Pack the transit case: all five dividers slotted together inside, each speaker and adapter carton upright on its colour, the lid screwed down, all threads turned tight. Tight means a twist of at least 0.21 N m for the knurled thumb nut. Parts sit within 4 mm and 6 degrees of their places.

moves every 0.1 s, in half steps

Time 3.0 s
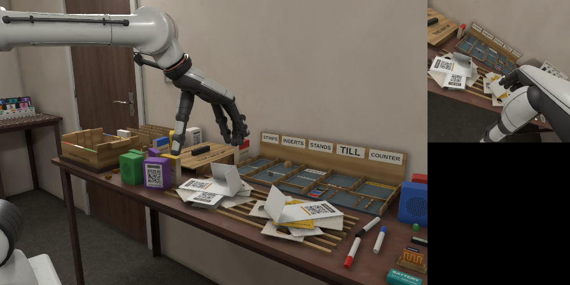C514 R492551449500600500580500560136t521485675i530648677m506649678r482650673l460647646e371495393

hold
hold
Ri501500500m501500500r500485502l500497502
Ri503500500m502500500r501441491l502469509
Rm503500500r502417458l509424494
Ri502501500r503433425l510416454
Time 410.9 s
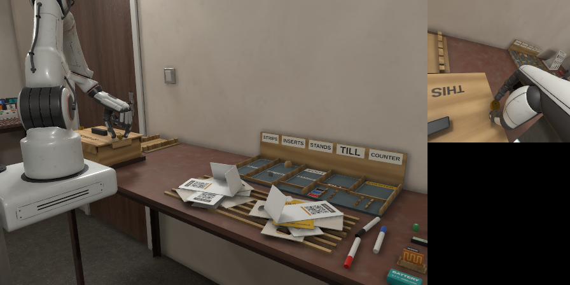C514 R393579603500600500600500509016t519540677i526590678m509564599r486559588l469558579e378454512

Rt483508500i515493500
Rt489509499i510491499
Rt498509499i502491499
Rt505510499i496490498
Rt508510499i494490497
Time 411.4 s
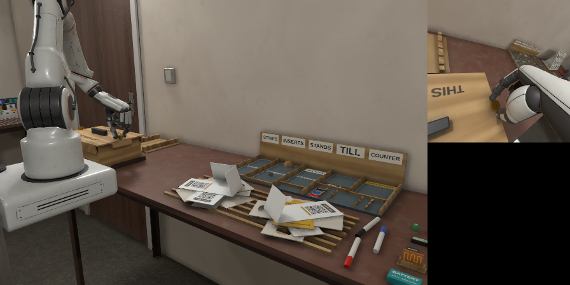C514 R393579603500600500600500509000t504552676i539580678m509564599r486559588l469558579e378454512

Rt508505500i495493498
Rt509504500
Rt509504499i495494497
Rt511504499i494494497
Rt512504498i493494497
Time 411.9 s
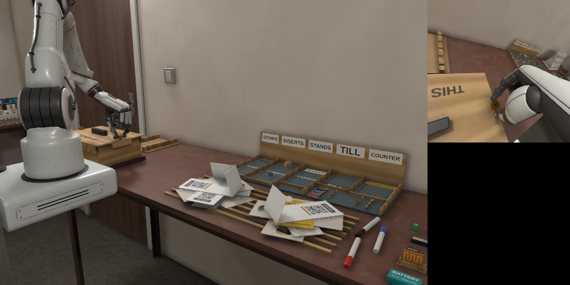C514 R393579603500600500600500509003t508549677i534583678m509564599r486559588l469558579e378454512

Rt513505498i493493497
Rt513507498i493492497
Rt511509498i494491497
Rt509510497
Rt504499500i497501500
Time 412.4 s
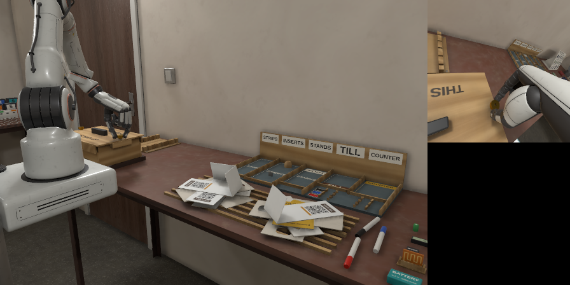C514 R393579602500600500600500509010t519544677i523586679m509564599r486559588l469558579e378454511

Rt502496500i499504500
Rt501496500i500504500
Rt496498500i505502500
Rt489502500i512499500
Rt484506500i516494500
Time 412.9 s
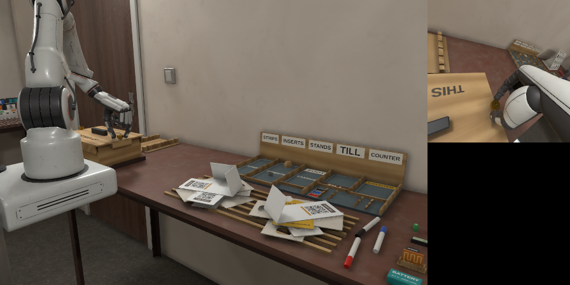C514 R393579603500600500600500509015t515540677i528590679m509564599r486559588l469558579e378454512

Rt486508499i513492499
Rt494509499i505492499
Rt503510499i498491498
Rt507510500i494490498
Rt509506500
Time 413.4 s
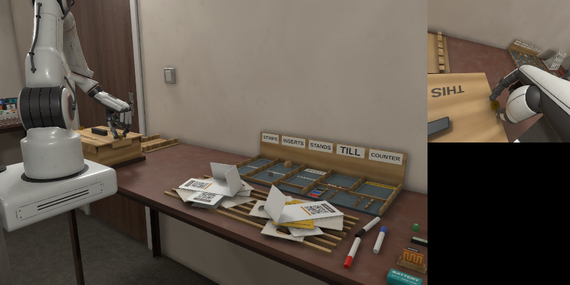C514 R393579603500600500600500509000t505552676i539580678m509564599r486559588l469558579e378454512

Ri495492498
Rt509504499i495493497
Rt510504499i494493497
Rt511505498i493493496
Rt511505498i492493497
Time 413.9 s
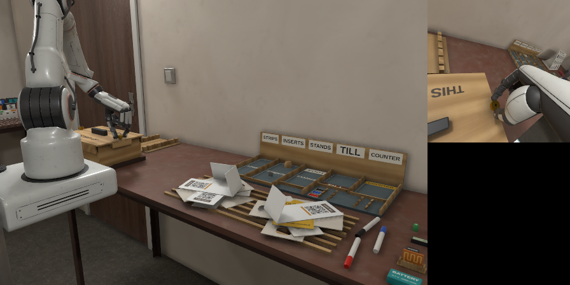C514 R393579603500600500600500509005t511548677i533584679m509564599r486559588l469558579e378454511

Rt511507498i493492497
Rt510508498i494491497
Rt509509497i496491497
Rt504499499i496500499
Rt502497500i498503500
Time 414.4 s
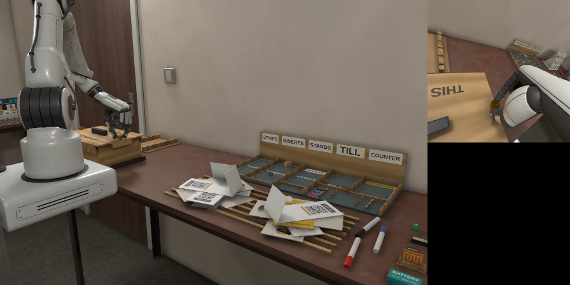C514 R393579602500600500600500509010t520544677i522587678m509564599r486559588l469558579e378454512

Rt502495500i500505500
Rt498497500i503503500
Rt491500500i509500500
Rt484505500i514495500
Rt484508500i515492500
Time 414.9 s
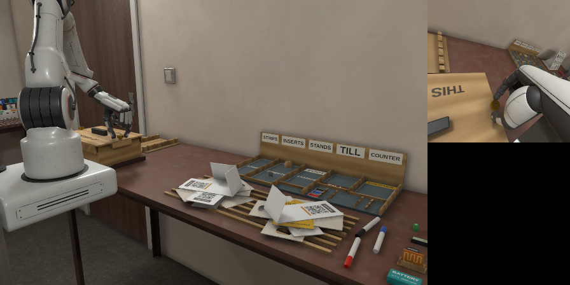C514 R393579603500600500600500509014t512541677i532589679m509564599r486559588l469558579e378454512

Rt491509500i509492500
Rt500509500i501492499
Rt506510499i495490498
Rt508510499i494490497
Rt508505500i495493498
